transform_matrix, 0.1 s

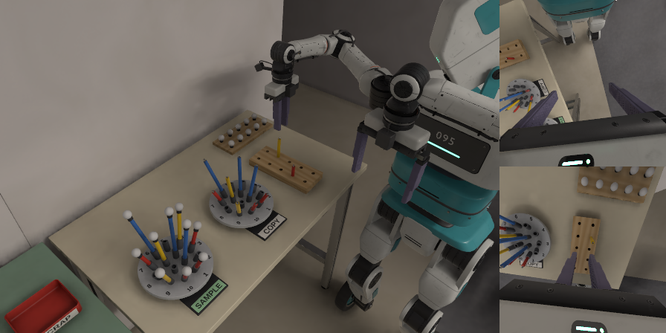R 221 -506 203, 1 5 -100, -99 -16 -2, 30. L 372 -29 357, 0 0 -100, 0 100 0, 128. Base. Camera 1049 285 988, -50 -57 -65, -75 66 0
right matrix: 0.159 -0.987 0.012 0.221 -0.986 -0.159 0.050 -0.506 -0.048 -0.020 -0.999 0.203; gripper: 0.030
left matrix: -1.000 0.000 -0.001 0.372 0.000 1.000 -0.001 -0.029 0.001 -0.001 -1.000 0.357; gripper: 0.128
base: 0.000 0.000 0.000

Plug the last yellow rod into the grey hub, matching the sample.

right matrix: 0.181 -0.983 -0.001 0.202 -0.983 -0.181 0.010 -0.527 -0.010 -0.001 -1.000 0.172
left matrix: -1.000 0.000 0.000 0.372 0.000 1.000 0.000 -0.029 0.000 0.000 -1.000 0.356
